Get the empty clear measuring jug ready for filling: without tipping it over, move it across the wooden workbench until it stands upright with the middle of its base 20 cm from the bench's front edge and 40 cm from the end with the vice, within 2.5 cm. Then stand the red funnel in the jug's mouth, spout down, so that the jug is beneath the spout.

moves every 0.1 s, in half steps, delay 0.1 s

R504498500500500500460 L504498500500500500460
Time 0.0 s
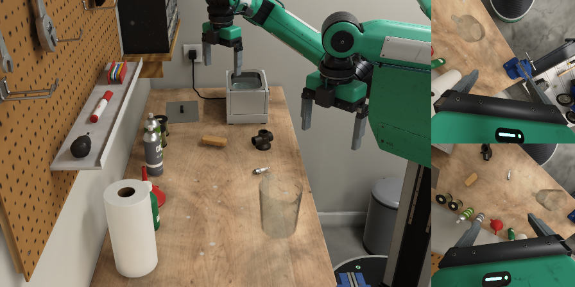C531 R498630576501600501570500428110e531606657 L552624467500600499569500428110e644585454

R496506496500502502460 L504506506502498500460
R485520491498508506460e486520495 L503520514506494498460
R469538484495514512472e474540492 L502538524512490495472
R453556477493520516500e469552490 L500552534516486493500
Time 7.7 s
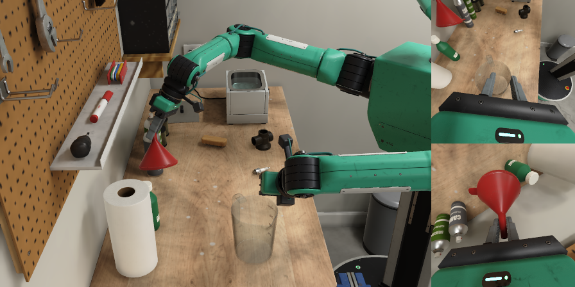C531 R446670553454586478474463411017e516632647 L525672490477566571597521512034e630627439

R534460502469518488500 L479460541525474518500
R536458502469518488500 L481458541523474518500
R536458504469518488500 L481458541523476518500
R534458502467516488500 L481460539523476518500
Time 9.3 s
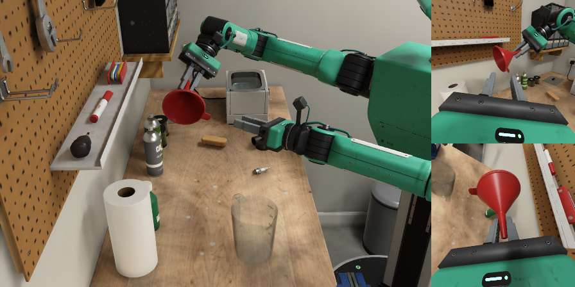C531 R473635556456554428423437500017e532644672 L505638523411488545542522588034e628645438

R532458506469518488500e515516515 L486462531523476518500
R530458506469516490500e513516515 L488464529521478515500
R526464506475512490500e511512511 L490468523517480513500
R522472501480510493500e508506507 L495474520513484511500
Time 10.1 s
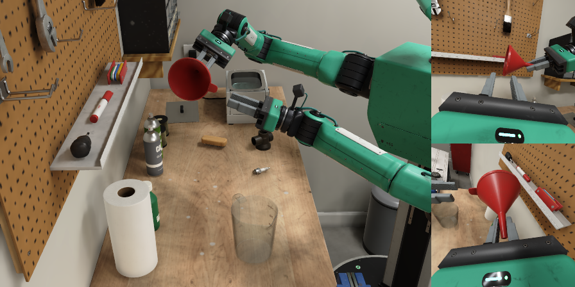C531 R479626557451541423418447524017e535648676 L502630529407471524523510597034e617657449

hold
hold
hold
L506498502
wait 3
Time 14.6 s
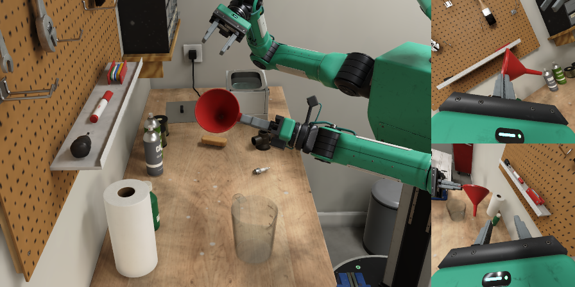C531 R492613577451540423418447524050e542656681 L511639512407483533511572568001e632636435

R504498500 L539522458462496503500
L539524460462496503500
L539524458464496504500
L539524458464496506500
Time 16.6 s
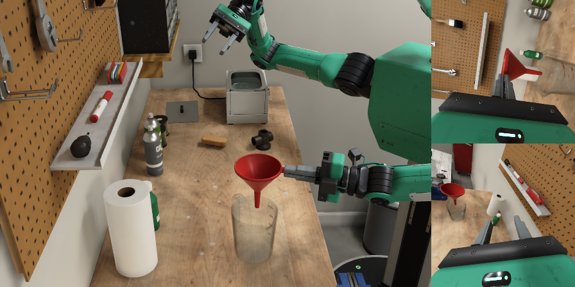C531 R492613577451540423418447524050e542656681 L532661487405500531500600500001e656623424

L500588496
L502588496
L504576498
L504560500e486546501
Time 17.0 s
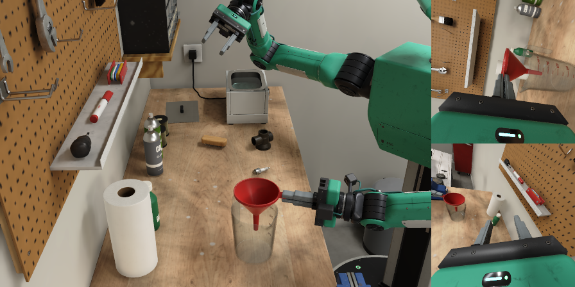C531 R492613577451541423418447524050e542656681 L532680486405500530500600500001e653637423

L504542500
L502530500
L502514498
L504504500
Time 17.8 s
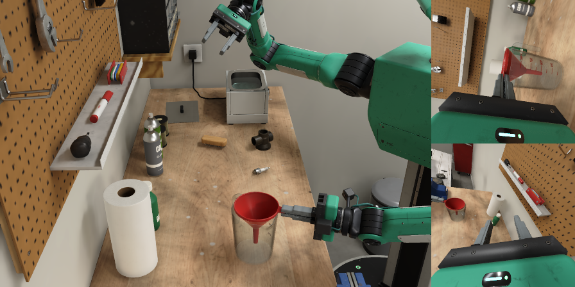C531 R492613577451540423418447524050e542656681 L532687486405500530500600500001e652643423

hold
hold
L504496498
L516496495
L533496492500500500540
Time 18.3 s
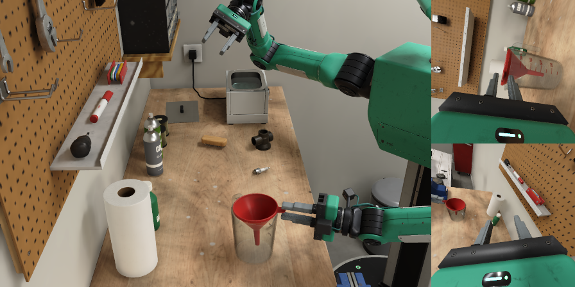C531 R492613577451540423418447524050e542656681 L532687486405500530500600500022e653642422

L551494485500500500540
L563488480500500500528
L565482480e559486482
L561478482e559482484
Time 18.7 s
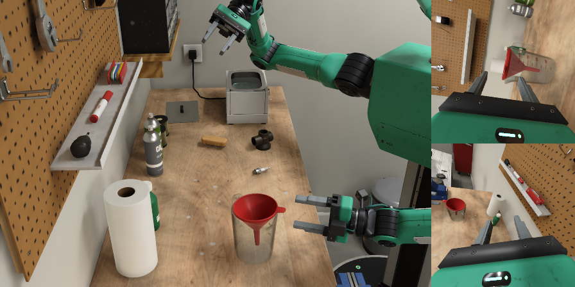C531 R492613577451540423418447524050e542657681 L543685482405500530500600500070e665640419

L549478487e545486491
L535484490
L518492495
hold
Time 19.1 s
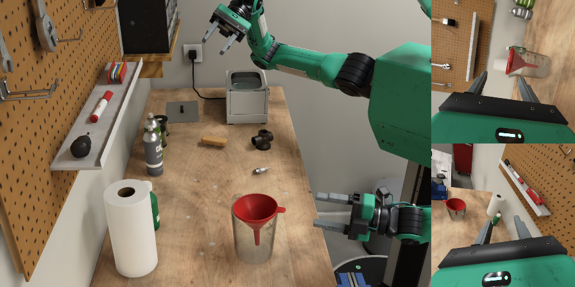C531 R492613577451540423418447524050e542656681 L552682479405500530500600500070e673638417

hold
hold
hold
hold
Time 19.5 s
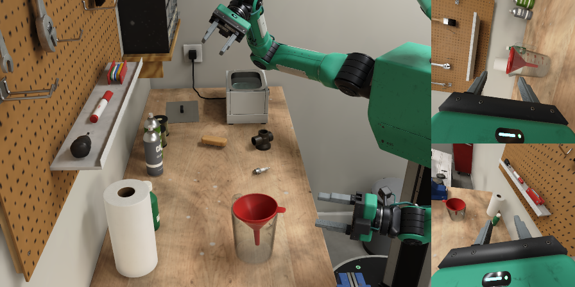C531 R492613577451540423418447524050e542656681 L552682479405500530500600500070e673638417

hold
hold
hold
hold
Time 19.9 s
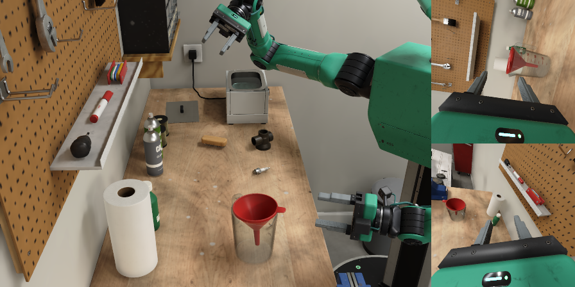C531 R492613577451540423418447524050e542656681 L552682479405500530500600500070e673638417

done
